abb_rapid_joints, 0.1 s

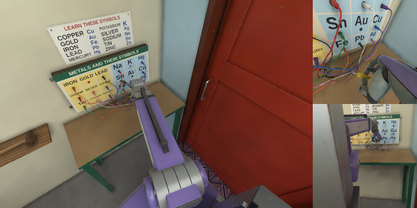R joints 26 87 33 -1 -58 49, 617 -239 147, 24 38 -89, 41 -87 -27, 0, tips 17 37 104, 20 58 104, 7 32 71, -8 28 65, -17 31 57. Torso joints 656. Base. Camera 13 116 855, 48 -46 -74, -69 -72 0
MoveAbsJ [25.8,87.1,33.2,-0.6,-58.1,49.5], vmax, fine, tool0;
g_MoveTo 0.0;
Set_thumb [17.3,36.8,103.7];
Set_index [19.8,57.7,104.2];
Set_middle [6.8,31.9,70.9];
Set_ring [-7.7,28.3,65.0];
Set_little [-16.9,30.8,57.1];
Set_torso [656.5];
Set_base [0.0,0.0,0.0];

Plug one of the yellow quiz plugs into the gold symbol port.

MoveAbsJ [26.2,87.7,37.9,-3.2,-59.1,57.1], vmax, fine, tool0;
Set_thumb [18.4,45.4,98.5];
Set_index [21.0,48.3,98.7];
Set_middle [6.8,31.9,70.7];
Set_ring [-7.8,28.3,63.6];
Set_little [-16.4,30.8,57.7];
